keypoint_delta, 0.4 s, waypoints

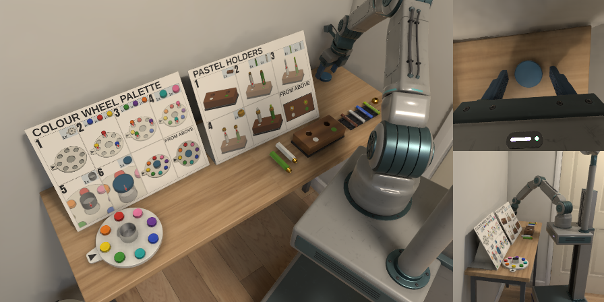R 387 866 1200, -15 97 21, 84 1 54, 71. Base. Camera 893, 0 74 67, 100 0 0

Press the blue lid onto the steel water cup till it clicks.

R500509500 B500500500
